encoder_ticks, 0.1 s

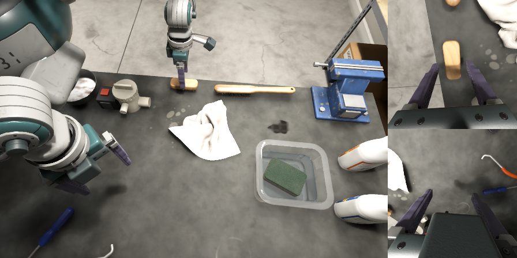R joints 90 6 -77 79 88 -103 73, 349 2 1003, 0 0 -100, 0 -100 0, 80. L joints 22 105 -67 137 65 -50 -90, 146 338 842, 0 0 -100, 71 -70 0, 56. Torso joints 558. Camera 539 72 1411, -35 27 -90, 63 78 -1
3074,2111,1169,2944,3045,882,2878,80,2300,3248,1288,3610,2788,1474,1023,56,558

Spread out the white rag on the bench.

3074,2111,1169,2944,3045,882,2878,80,2301,3256,1292,3614,2799,1474,1017,56,558
